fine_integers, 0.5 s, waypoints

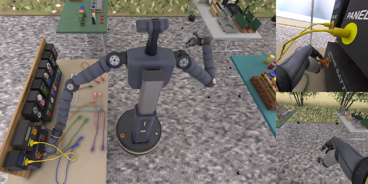R 406 -401 1116, 19 50 -85, 94 -34 0, 13, tips 15 27 124, 16 67 126, 6 43 74, -10 40 66, -22 39 60. L -391 740 851, -33 70 -63, 95 26 -20, 0, tips 8 -40 122, 15 -63 126, 7 -45 63, -10 -43 56, -22 -42 51. Base. Camera -716 177 2057, 56 -9 -82, -8 -100 6
40627,-40088,111609,-22536,-15751,-6521,1310,1512,2718,12393,1556,6735,12576,610,4321,7440,-1011,4001,6644,-2166,3929,6010,-39102,74001,85092,-14753,-17609,-4650,0,809,-4041,12156,1511,-6251,12619,676,-4521,6318,-999,-4282,5618,-2205,-4163,5067,0,0,0

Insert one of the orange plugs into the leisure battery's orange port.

40704,-39767,111675,-22562,-15774,-6477,1296,1522,2709,12394,1561,6715,12497,592,4347,7404,-1020,4007,6623,-2092,3884,6055,-38319,75650,85114,-14655,-17482,-4767,0,1868,-6477,11025,2188,-2844,10985,672,-4525,6314,-1009,-4298,5615,-2140,-4165,5147,3,1,0
